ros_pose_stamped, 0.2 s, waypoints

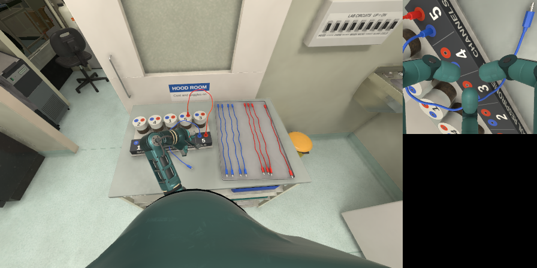R 504 8 1019, 32 -22 -92, -37 87 -34, 24, tips 0 -20 136, 17 10 137, -18 10 137. Base. Head -8 54. Camera 102 -10 1650, 58 -8 -81, -14 -99 0
pose: {position: {x: 0.5043, y: 0.0082, z: 1.0188}, orientation: {x: -0.214, y: 0.956, z: -0.146, w: 0.136}}
gripper: {position: 0.0238}
thumb: {thumb_x: 0.0000, thumb_y: -0.0200, thumb_z: 0.1362}
index: {index_x: 0.0172, index_y: 0.0099, index_z: 0.1367}
middle: {middle_x: -0.0179, middle_y: 0.0104, middle_z: 0.1366}
base: {forward: 0.0000, left: 0.0000, turn_left: 0.000}
head: {pan: -0.144, tilt: 0.950}

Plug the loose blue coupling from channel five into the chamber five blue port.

pose: {position: {x: 0.4970, y: 0.0144, z: 1.0083}, orientation: {x: -0.277, y: 0.948, z: -0.130, w: 0.087}}
gripper: {position: 0.0239}
index: {index_x: 0.0173, index_y: 0.0102, index_z: 0.1368}
middle: {middle_x: -0.0177, middle_y: 0.0106, middle_z: 0.1366}
